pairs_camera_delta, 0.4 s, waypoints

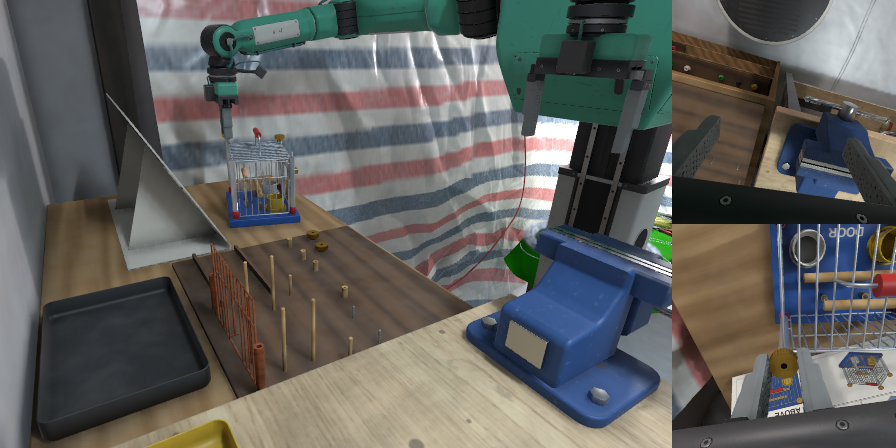R -271 -228 1070, -2 92 39, 40 36 -84, 24. L 310 -118 567, -2 92 39, 59 32 -74, 110. Base. Camera 387, 2 -92 -39

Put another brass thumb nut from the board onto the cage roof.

R: position x=+0 y=+7 z=+3 rotation rx=+0.0 ry=+0.1 rz=-0.2 grip=-10 | L: position x=+0 y=+0 z=+0 rotation rx=+0.1 ry=+0.0 rz=+0.0 | base forward=+0 left=+0 turn_left=+0.0
